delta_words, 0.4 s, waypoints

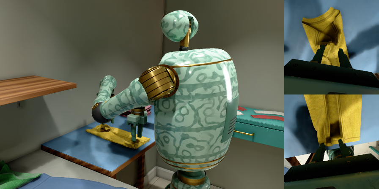R -8 518 1186, -1 100 0, 52 1 85, 43. L -167 503 1340, 1 100 0, 90 0 45, 43. Base. Camera 566, 1 25 97, 100 -4 0

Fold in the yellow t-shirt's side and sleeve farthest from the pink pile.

R left 8 up 7 tipaway 0 L left 20 up 10 near 11 ccw 2 B500500500
